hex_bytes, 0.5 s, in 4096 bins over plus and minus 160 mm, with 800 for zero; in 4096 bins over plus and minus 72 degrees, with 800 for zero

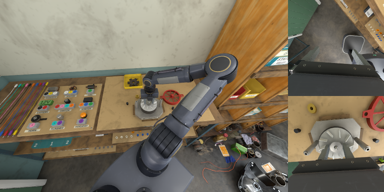R 35 624 431, 0 100 0, 100 0 10, 45. L -564 412 -114, 0 100 0, 73 0 68, 110. Base. Head -43 52. Camera 739, 0 79 61, 100 0 0

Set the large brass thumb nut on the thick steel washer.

94273A54D7FD8017FF97C7F87F9800800800800000800800800800800
